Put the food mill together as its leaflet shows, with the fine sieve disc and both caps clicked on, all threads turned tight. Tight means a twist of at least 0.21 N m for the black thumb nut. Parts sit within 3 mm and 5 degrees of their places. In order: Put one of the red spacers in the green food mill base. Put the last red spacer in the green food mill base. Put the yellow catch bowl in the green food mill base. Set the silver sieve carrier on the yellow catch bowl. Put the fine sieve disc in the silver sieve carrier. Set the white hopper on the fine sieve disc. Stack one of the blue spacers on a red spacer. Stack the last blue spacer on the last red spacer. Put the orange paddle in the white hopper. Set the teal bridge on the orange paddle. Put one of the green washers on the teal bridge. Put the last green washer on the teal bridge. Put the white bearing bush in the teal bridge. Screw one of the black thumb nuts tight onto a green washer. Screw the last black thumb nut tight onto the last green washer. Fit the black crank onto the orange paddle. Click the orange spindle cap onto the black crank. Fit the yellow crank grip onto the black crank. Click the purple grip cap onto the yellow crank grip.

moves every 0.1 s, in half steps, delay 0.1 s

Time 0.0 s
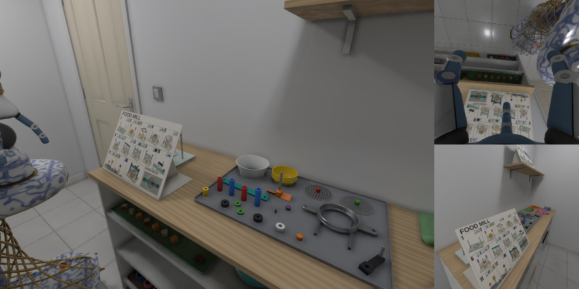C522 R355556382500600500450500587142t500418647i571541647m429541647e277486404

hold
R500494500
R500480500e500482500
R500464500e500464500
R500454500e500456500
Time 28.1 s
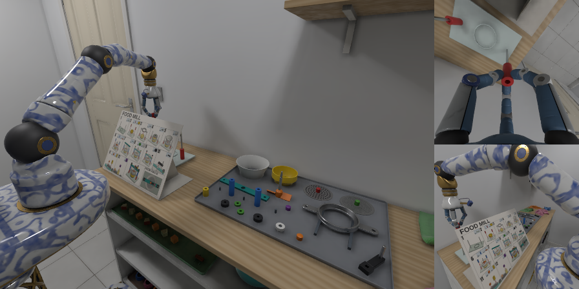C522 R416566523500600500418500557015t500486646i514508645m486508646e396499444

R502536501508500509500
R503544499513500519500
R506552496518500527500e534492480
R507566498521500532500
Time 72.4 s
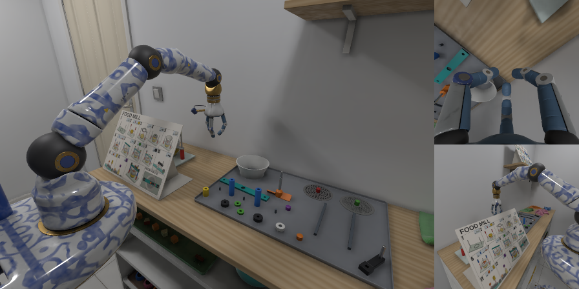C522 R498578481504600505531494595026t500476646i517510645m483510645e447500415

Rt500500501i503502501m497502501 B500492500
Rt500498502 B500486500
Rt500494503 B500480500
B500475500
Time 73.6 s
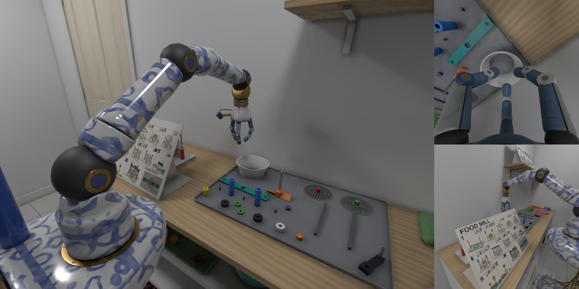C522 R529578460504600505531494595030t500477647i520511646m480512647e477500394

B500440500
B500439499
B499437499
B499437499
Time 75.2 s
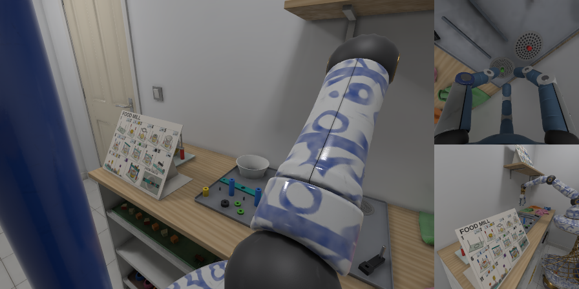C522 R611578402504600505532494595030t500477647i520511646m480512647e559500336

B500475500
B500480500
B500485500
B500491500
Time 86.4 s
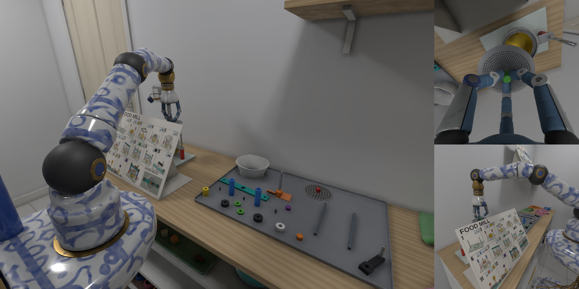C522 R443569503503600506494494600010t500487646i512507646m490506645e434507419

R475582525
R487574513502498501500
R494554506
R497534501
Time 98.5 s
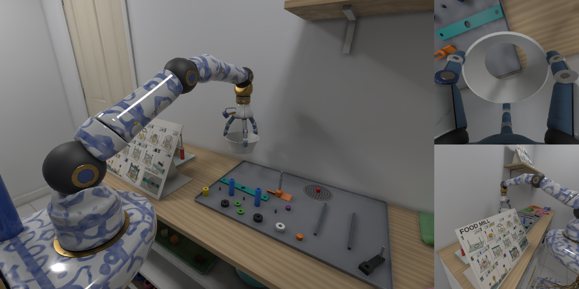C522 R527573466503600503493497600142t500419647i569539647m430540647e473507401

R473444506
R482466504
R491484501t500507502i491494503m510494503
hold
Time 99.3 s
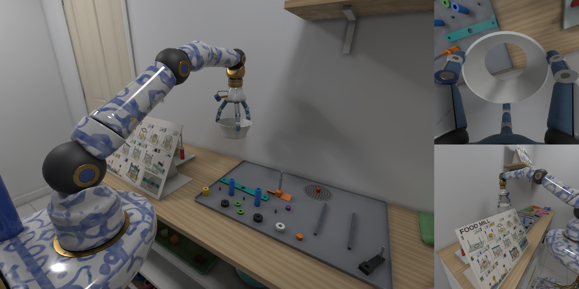C522 R520560467502600503491497600142t500419647i569539647m430540647e469503401

B500514500
B500525499
B501534499
B501540499
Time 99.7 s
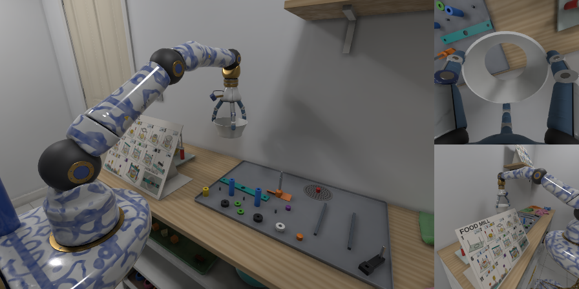C522 R514560471502600503491497600142t500419647i569539647m430540647e465503404

B501545500
B500549499
B500552499
B501550499
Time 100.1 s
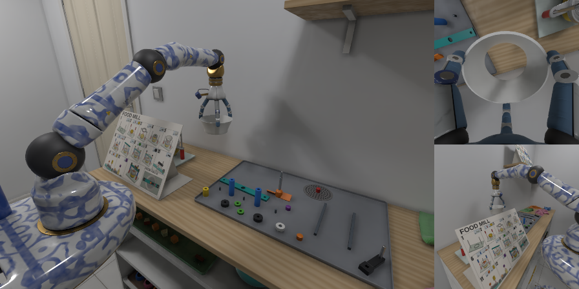C522 R497560483502600503491497600142t500419647i569539647m430540647e449503415

B501547499
B501542499
Rt500508502m509493503 B500535500
B500527500
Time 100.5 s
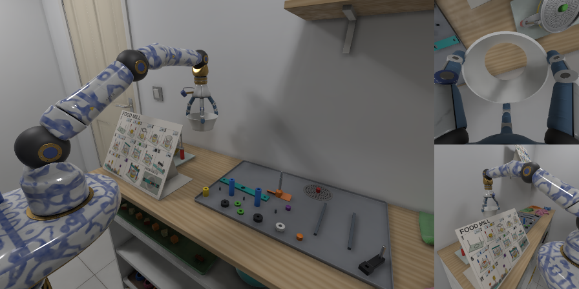C522 R481560495502600503491497600142t500419647i569539647m430540647e432503427

B500518500
hold
hold
hold
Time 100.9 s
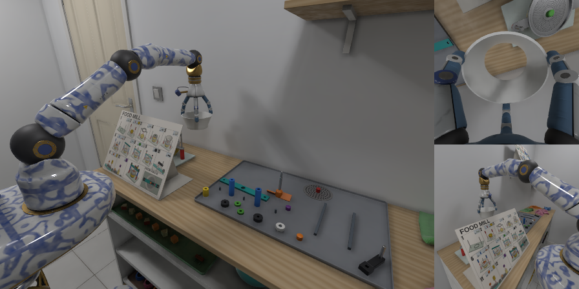C522 R476560498502600503491497600142t500419646i569539647m430540647e426503432

hold
hold
R489494503
R475490506500498500500
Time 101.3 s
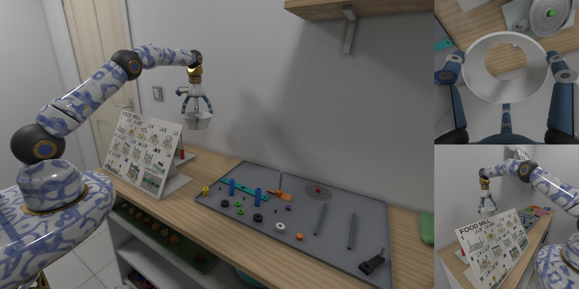C522 R476560498502600503492497600142t500419646i569539647m430539647e426503432

R448482512
R424476519500496500500
R403478525500494500500t500508503i492495503m510494504
R391486530500492500500
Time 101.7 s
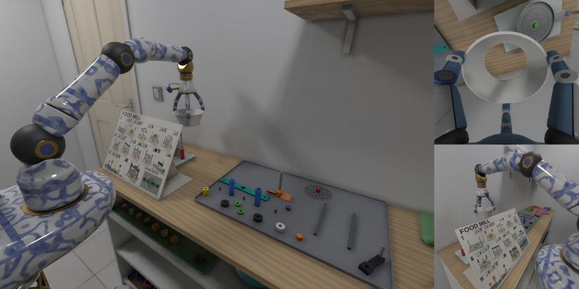C522 R463556502502600503489497599142t500419646i569539647m430539647e420497431

R392510528500492500500
R401536526500492500500
R424558521500492500500
R447572514500494500500
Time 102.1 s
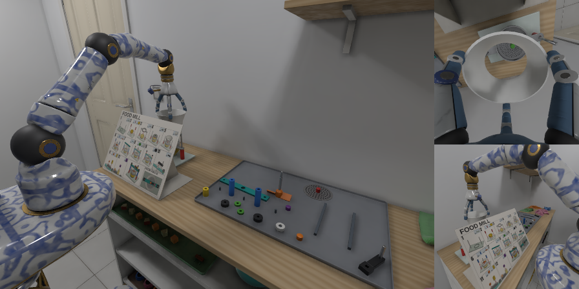C522 R441561508503600503483497599142t500419647i569539647m430540647e409491431

R468576507
R482572505
R493552502
R498532499
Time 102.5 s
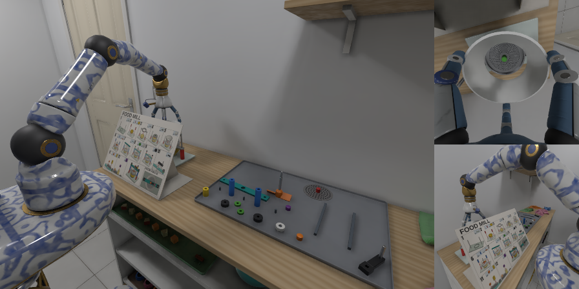C522 R435577510503600503481497598142t500419647i569539647m430540647e407492433

R500514500
R500506500
hold
hold
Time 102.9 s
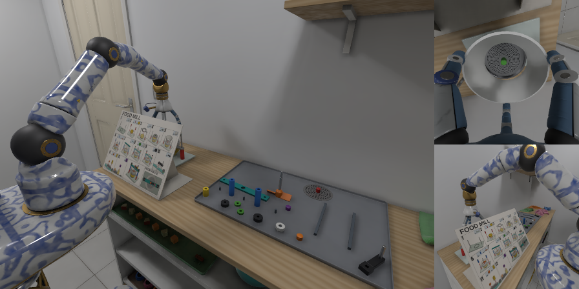C522 R434580510503600503481497598142t500419647i569539647m430540647e407493434

hold
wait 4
R505502497
R508506496
R508512496
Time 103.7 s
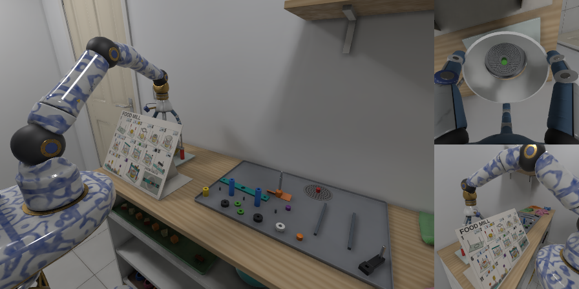C522 R435580509503600504481497598142t500419647i569539647m430540647e407493434

R503516497
R501514498
R501512498
R500512500t500509503i493494503m509493503
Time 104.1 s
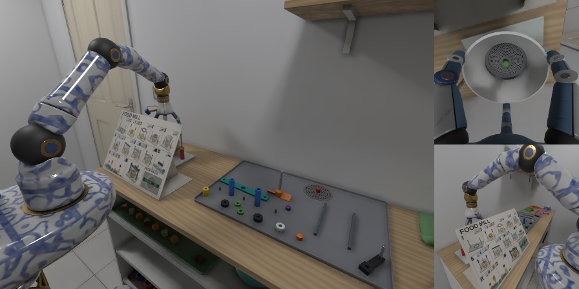C522 R436583509503600504481497598142t500419647i569539647m430540647e408494435

R500512500
R500510500
R501506498
hold
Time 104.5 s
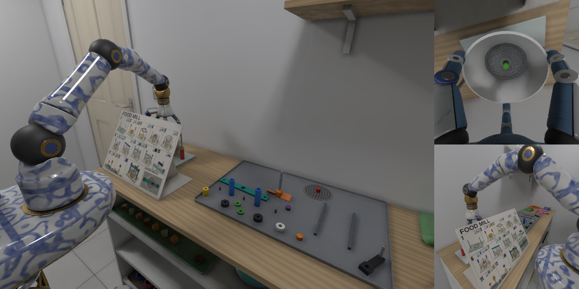C522 R436586509503600503481497598142t500419647i570539647m430540647e408495435

R500500500
hold
hold
R500500500
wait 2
Rt500506502i494496502m506495502
Rt500502501i498499501m502498501
Rt500499500i501500500m499500500
Rt500499500i501501500m499501500
Rt500499499i502501499m499501499
Rt500498499i502501499m498501499
Rt500495497i505503497m495503497
Rt500493496i506504496m494504496
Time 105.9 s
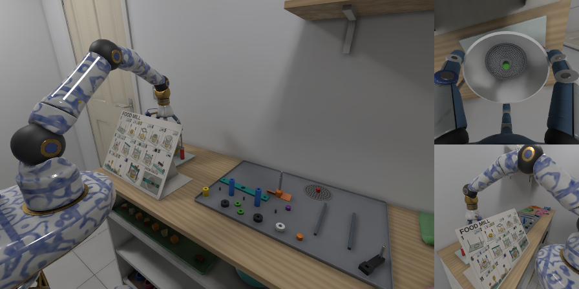C522 R436586509503600504481497598142t500417646i572541646m428541646e409495436

hold
hold
hold
hold
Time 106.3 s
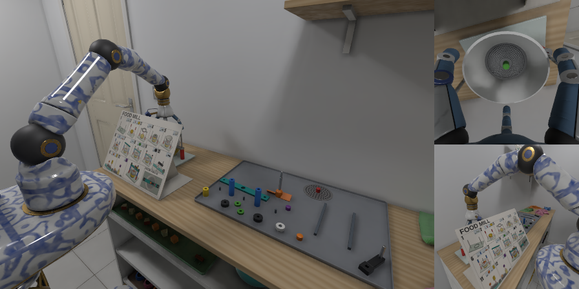C522 R436586509503600504481497598142t500410642i578544642m422545642e409495435

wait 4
R500494500
R500488500
R500478500
R500470500
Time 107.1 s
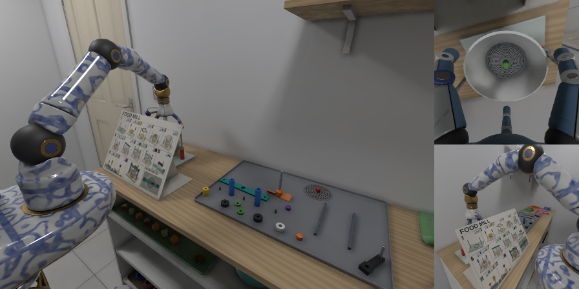C522 R436585509503600504481497598142t500410642i578544642m422545642e408495435

R501460498
R504452495
R508452490
R513456485
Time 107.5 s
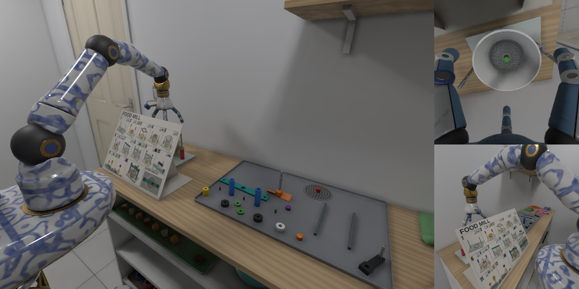C522 R436577509503600504481497598142t500410642i578544642m422545642e408492433

R520462477500498500500
R527472469t500504502i496499502m502499501
R533482462500496500500t500509505i491496505m506496505
R539490458498494499500t500512504i489494504m509494505
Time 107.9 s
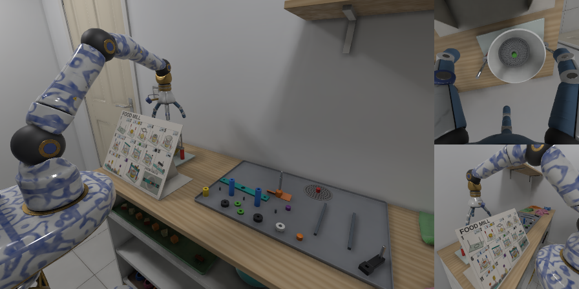C522 R441568503502600504480496598142t500412643i576544643m423545642e408488428

R545496452497494501500t500510503i490494503m510494504
R549500447497496501500i491495501m511494502
R550500445498496499500t500502500i490494500m510494500
R548500444498496499500t500503500i491494500m509495500
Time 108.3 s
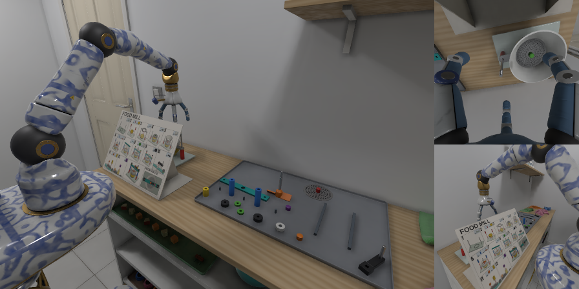C522 R451568492502600503476497597133t500424647i563537647m436537647e411485422

R550498445500496500500t500506499i491495499m509495499
R550500445500496500500t500510500i491495500m509495500
R549500447498496499500t500510500i490494500m510495500
R549500447497496501500t500509500i489494500m510494500
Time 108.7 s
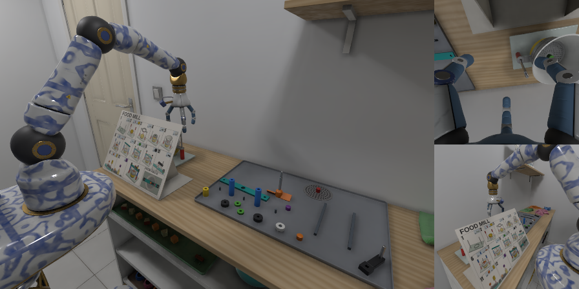C522 R462568480502600503473497596110t500432647i552530647m447531647e414482416

R550500445497494501500t500508500i490494500m510494500
R550502445498494499500t500508500i490494500m510494500
R547504446498494499500t500509500i490494500m510494500
R547508446498494499500t500509500i490494500m510494500
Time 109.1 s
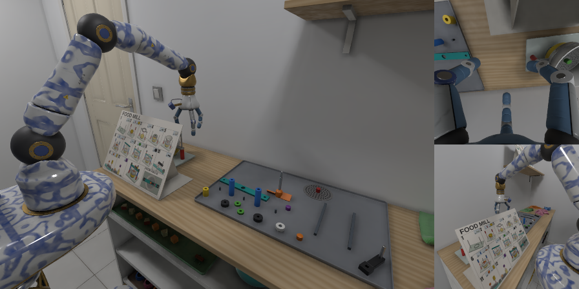C522 R473568467501600502469499595084t500443647i540523647m459524647e418482411

R549512447500494500500t500510500i489494500m511494500
R549512447500496500500t500510500i489494500m511494500
R547514446498496499500t500512500i490495500m511494500
R547518446498496499500t500512500i495497500m505497500
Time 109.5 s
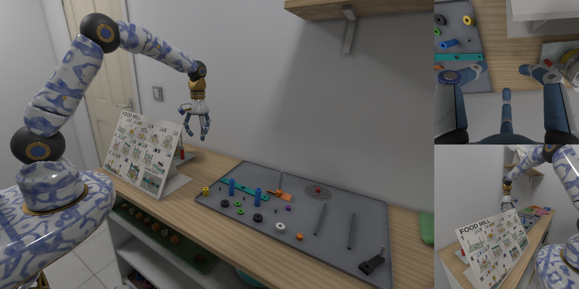C522 R483570456501600502465499594057t500455647i527516647m471517647e422482407

R547522448498496499500t500512500i497498500m505497500
R548524448t500513500
R546526450500496500500t500508498i489493496m512493496
R543528451500496500500t500502500i499500500m501499500
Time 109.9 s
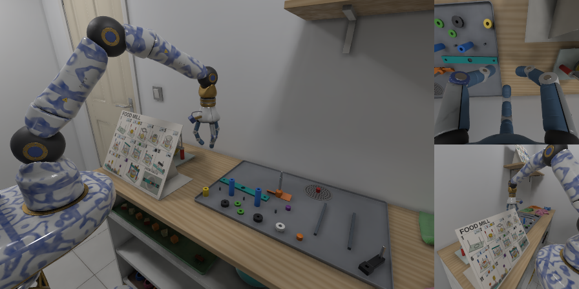C522 R493576444501600501463500593038t500471647i523513647m478513647e428484403

R543532451498496499500t500503499i497498499m502498499
R545534452t500501501i505503502m495503502
R543536453500496500500m497502501
R540536454500496500500i503502501
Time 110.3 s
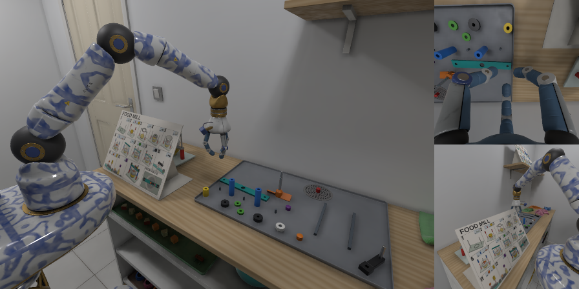C522 R502582434500600500460500592031t500474646i519511646m480511646e435489401

R537532457500496500500
R533528464498496499500
R526524471
R520520477501498498500
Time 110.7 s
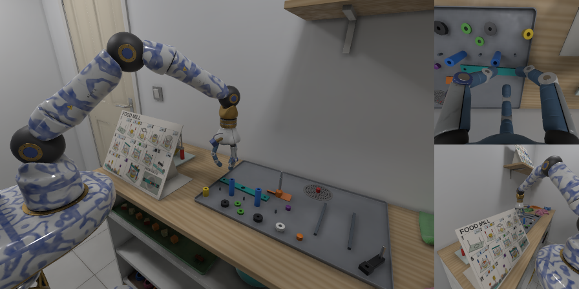C522 R511590424500600499457500590036t500474647i522513647m478513647e441494398

R514512483
R507504492
R503502497
hold
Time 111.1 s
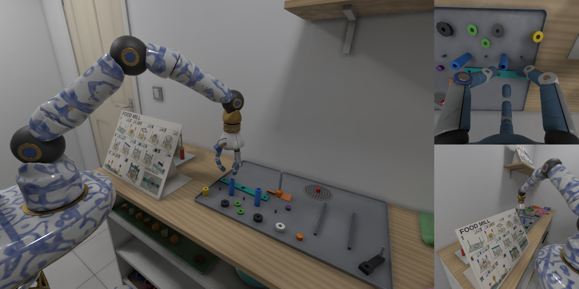C522 R513592421500600500456500590036t500474647i522513647m478513647e444496396

R501500498
hold
hold
R503510499
R503522497
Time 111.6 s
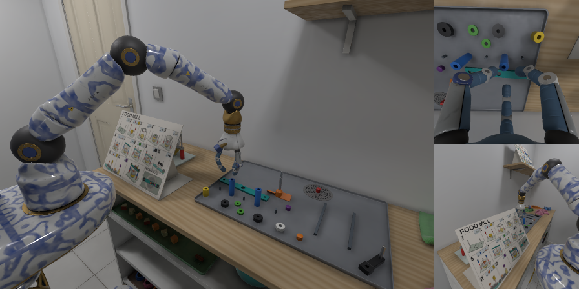C522 R514592421501600500456500590036t500474647i522513647m478513647e444496396

R506538494498500499500
R506546494t500502500i498499500m501499500
R503540497t500504499i495497498m505497498
R501528498t500502500i499499500m501499500
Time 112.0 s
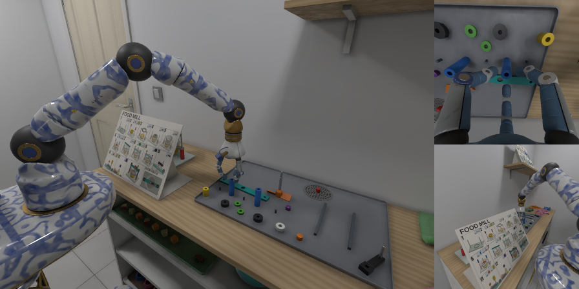C522 R515601420500600499456501590034t500475647i522513647m478512647e447500397

R499514497500500500500
hold
hold
Rt500503500i497499500m503499500
Rt500505500i495497500m505498500
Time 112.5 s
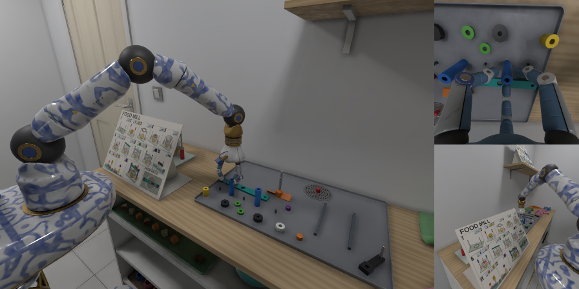C522 R515604420500600499456501590031t500476647i521512647m480511647e448501397

Rt500505500
Rt500505500i495497500m505497500
Rt500505500i495497500m504497500
Rt500503499i496498498m504498498
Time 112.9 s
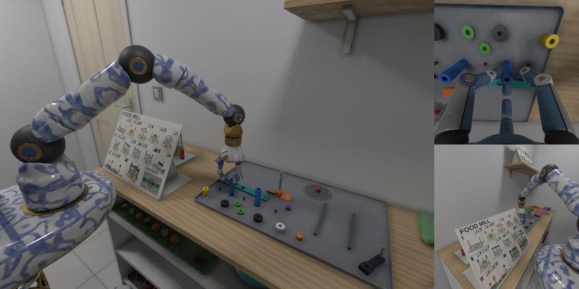C522 R515604420500600499456501590021t500482647i516509647m484509647e448501397

Rt500507497i491495495m509495495
Rt500511494i485492491m515491491
Rt500512494i485491491m515491491
Rt500512494
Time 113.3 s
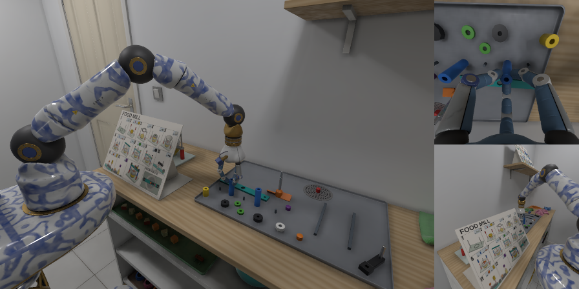C522 R515604420500600499456501590017t500483647i514508646m486508646e448501397

hold
hold
R500486500
R499470504
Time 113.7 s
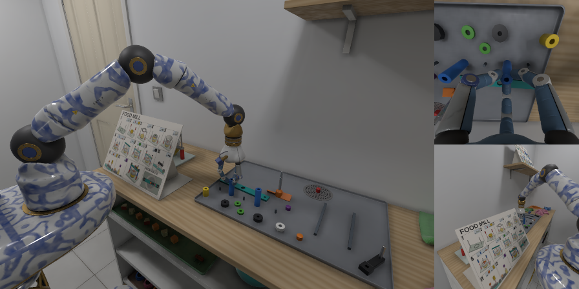C522 R515603420500600499456501590016t500484646i514508646m486508646e448501397

R488454517500498500500
R474446534500494500500
R454448558500488500500
R436450580499484502500
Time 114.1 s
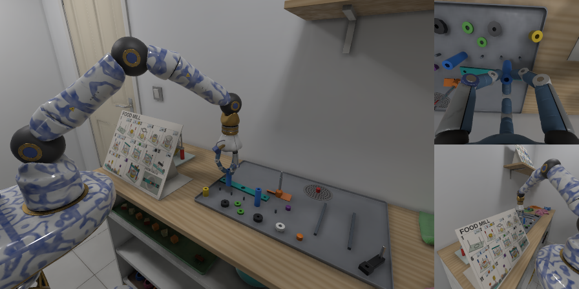C522 R511593425501600499453501589016t500484646i514508646m486508646e444496398

R428452590499482502500
R428454590500480500500
R428454590500482500500
R428454590499482502500
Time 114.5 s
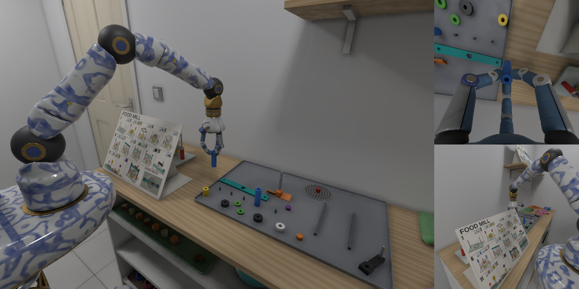C522 R495583445501600499442502581015t500484646i514508646m486508646e434489403

R428454592499482502500
R428454592499482502500
R428452590502482501500
R428452590502482501500
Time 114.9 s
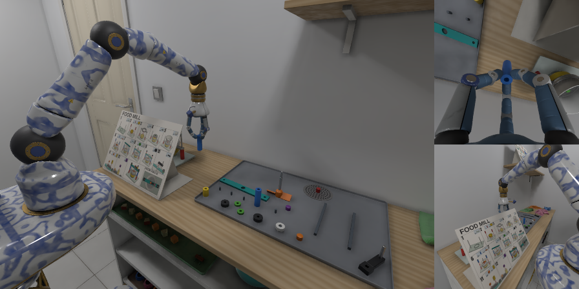C522 R480573465501600498431502572015t500484646i514508646m486508646e426486410

R426452591499480502500
R428456590499482502500
R435460582502484501500
R444464568502486501500
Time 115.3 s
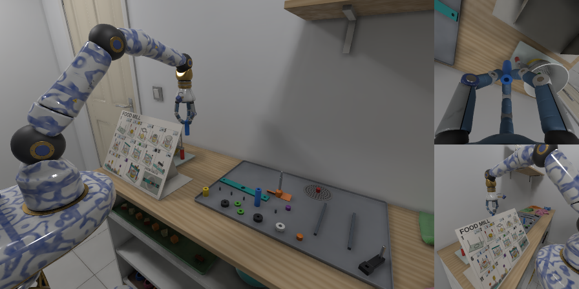C522 R464562485501600499422501562015t500484646i514508646m486508646e421487417

R461474548500490500500
R478486529500494500500
R491494514
R496496505
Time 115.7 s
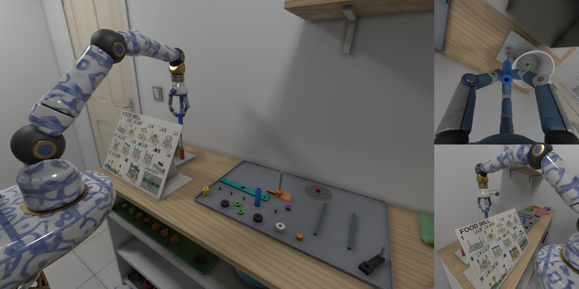C522 R456558494501600499418502557015t500484646i514508646m486508646e418489423

hold
R500498500500498500500
hold
R500500500
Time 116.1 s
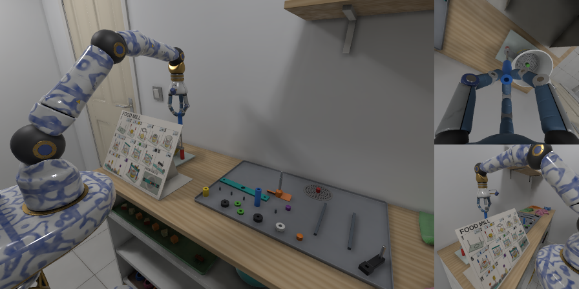C522 R456557495501600499417501556015t500484646i514508646m486508646e418490424

hold
Ri486490492m514492492
hold
R501506498
R501510496
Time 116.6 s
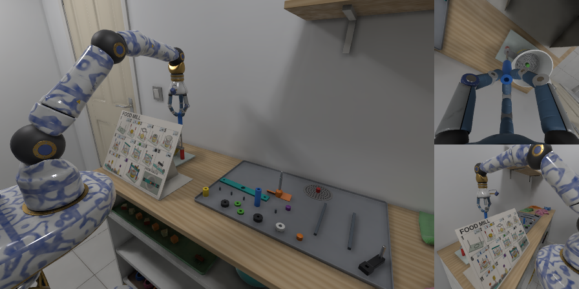C522 R456558495501600499417501556016t500484646i514508646m487508646e418490424

R501510498
R500510500
R500512500
R500510500
